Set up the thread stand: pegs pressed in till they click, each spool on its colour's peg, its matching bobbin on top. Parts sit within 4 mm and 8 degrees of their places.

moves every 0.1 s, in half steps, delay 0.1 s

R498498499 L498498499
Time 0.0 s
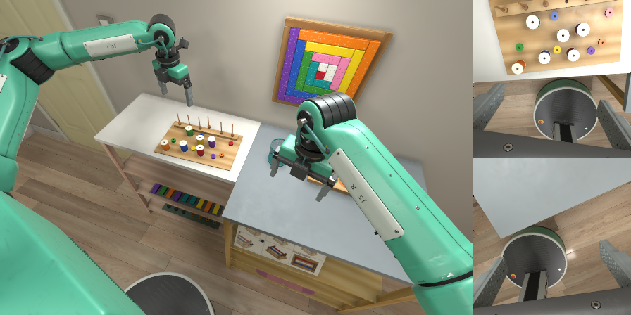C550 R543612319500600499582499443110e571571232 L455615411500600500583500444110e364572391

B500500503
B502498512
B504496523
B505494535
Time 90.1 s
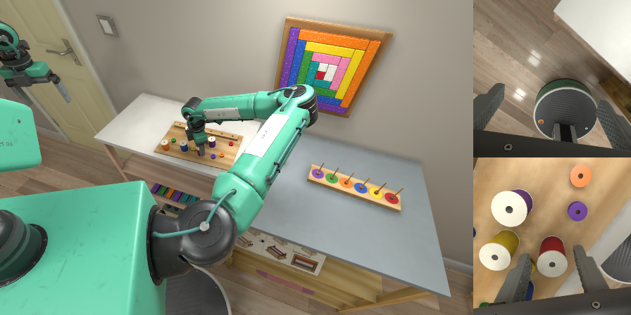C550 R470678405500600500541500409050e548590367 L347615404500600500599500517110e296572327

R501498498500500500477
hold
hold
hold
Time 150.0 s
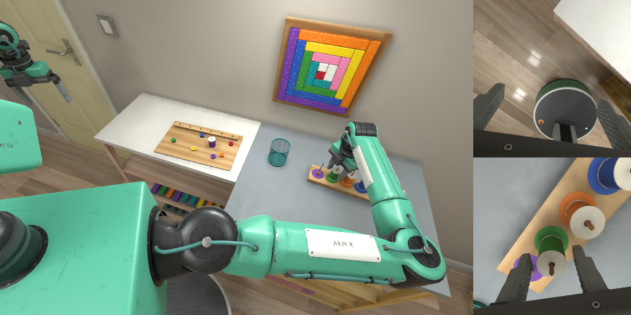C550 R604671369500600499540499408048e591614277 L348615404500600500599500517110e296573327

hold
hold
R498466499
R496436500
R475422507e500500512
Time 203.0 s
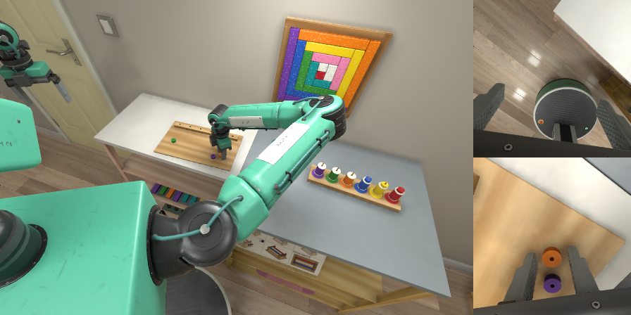C550 R493683403500600500539500408026e562589355 L348615404500600500599500517110e296572327

hold
hold
R498498499500500500496
hold
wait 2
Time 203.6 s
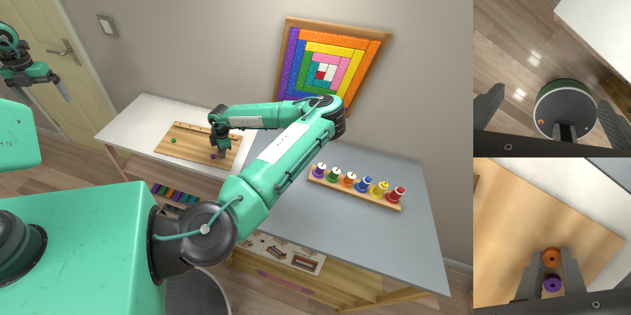C550 R493683403500600500539500408021e562589355 L348615404500600500599500517110e296572327

R502466497
R507434495
R518408492e521466471
R535400488
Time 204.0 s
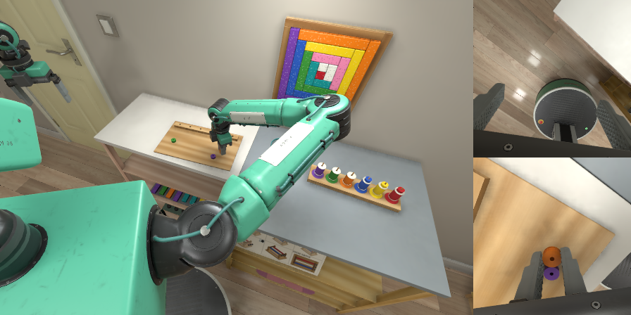C550 R495672403500600500539500408021e565585350 L348615404500600500599500517110e296572327

R557408482
R578424476
R594448469
R602468466501500498500
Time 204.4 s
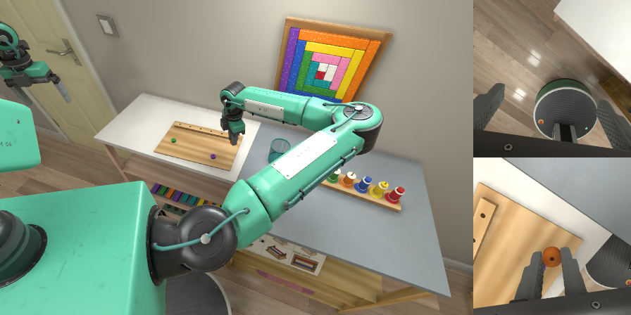C550 R507656399499600500539500408021e574583339 L347615404500600500599500517110e296572327

R607484467
R608492465
R609496466
R609498466
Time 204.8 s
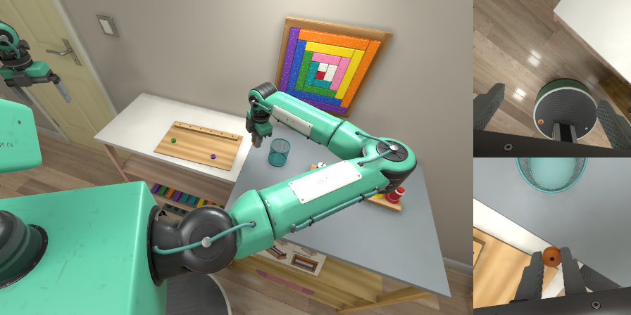C550 R530653391499600500539501408021e585592319 L348615404500600500599500517110e296572327

R609498466
R608498465
R608498465e509544432
R609498463e505544438
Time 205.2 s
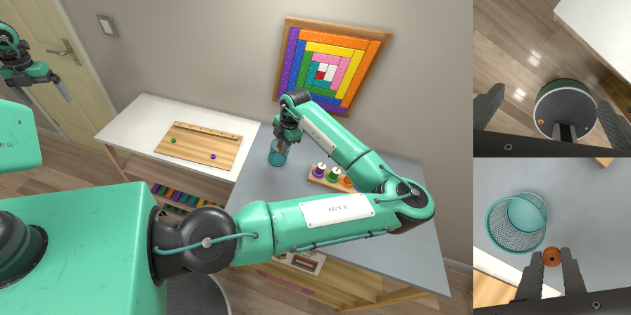C550 R554653384499600500539500408021e591602300 L348615404500600500599500517110e296572327

R608498465e501544445
R608498465499498497500
R608498465
R608496465
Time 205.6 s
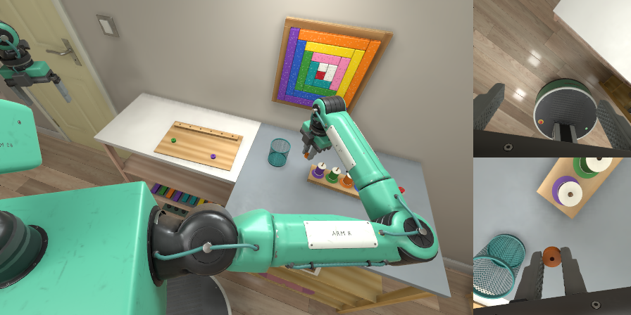C550 R580654375499600500540500408021e591613284 L348615404500600500599500517110e296572327

R607496467501500498500e496522470
R609496466e496520475
R607496467e497512485
R601496468e499504490
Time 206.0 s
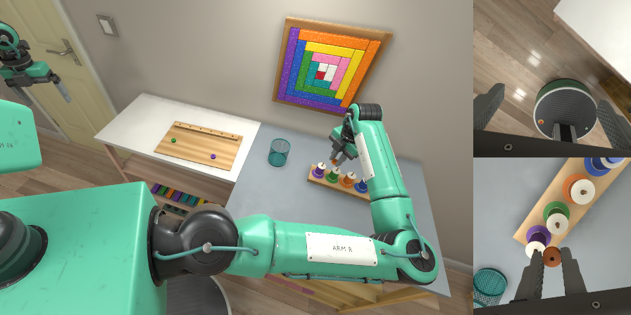C550 R603653368499600500540500408021e590617278 L348615404500600500599500517110e296572327

R585496473e500498496
R559496481e500498500
R531496490
hold
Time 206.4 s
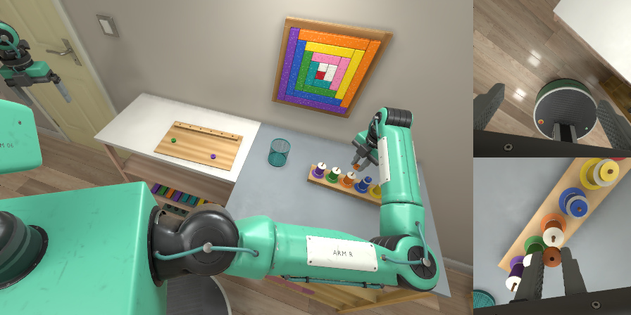C550 R617654363499600500540500408021e590618277 L348615404500600500599500517110e296572327

hold
R498496499501500498500
R498496499
R497500498
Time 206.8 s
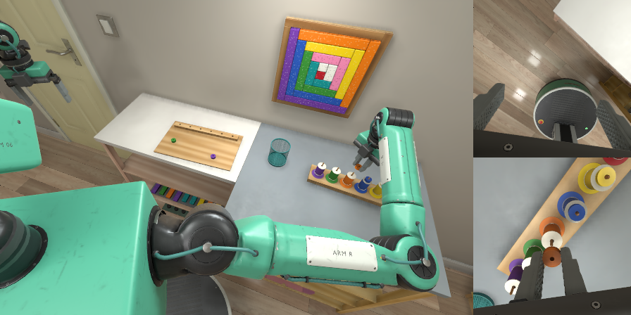C550 R617653363500600500540500408021e590618277 L348615404500600500599500517110e296572327

R497512498
R496526500
R497528498
R498524496
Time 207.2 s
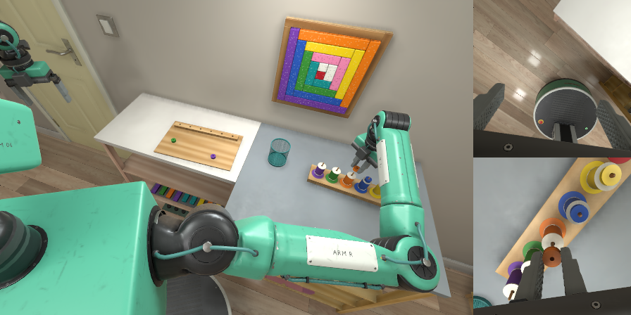C550 R617658364500600500540500408021e590618276 L348615404500600500599500517110e296572327

R499516497
R498514499
R498518499
R499520497e499506502
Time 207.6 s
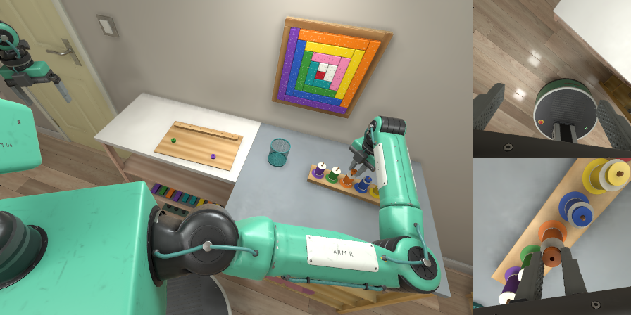C550 R617662364500600500540500408021e590618275 L348615404500600500599500517110e296572327

R499516497e499508502
R499510497500500500517
hold
hold
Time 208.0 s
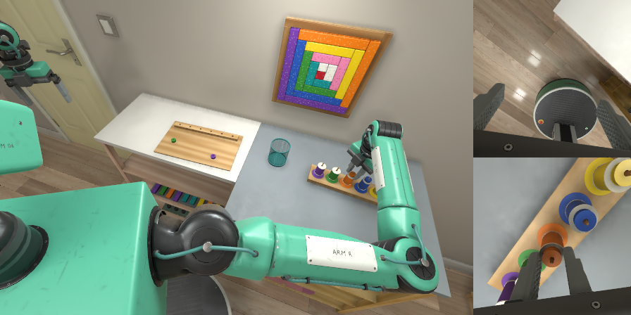C550 R617665364500600500540500408037e590619275 L348615404500600500599500517110e296573327

hold
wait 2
R490470501
R476444505
R443444516e502496517
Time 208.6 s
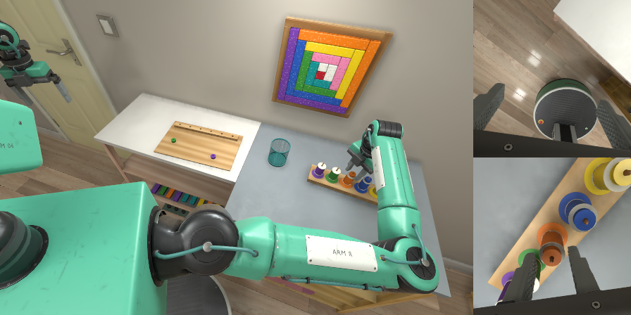C550 R616663364500600500540500408038e590619275 L348615404500600500599500517110e296573327

R409460526500500500503
R393476533
R389488533e505480528
R389494533e504480532
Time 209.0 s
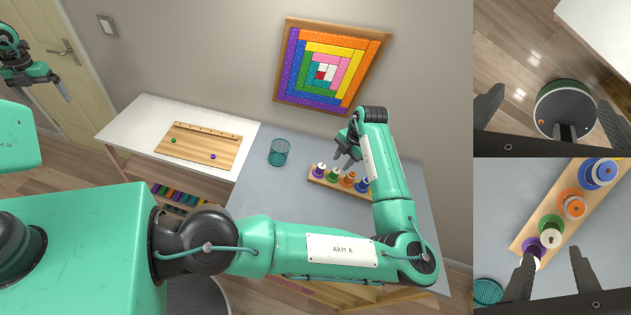C550 R597654370501600500540500408041e591616280 L348615404500600500599500517110e296572327

R389496533e504478541
R389498533e504472546
R388498535e502468552
R389498533
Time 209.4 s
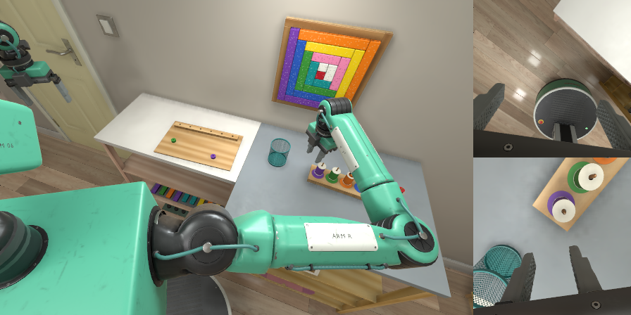C550 R577654377501600500540500408041e591612287 L348615404500600500599500517110e296573327

R389498533501502503500
R389500533
R388500535
R389498533
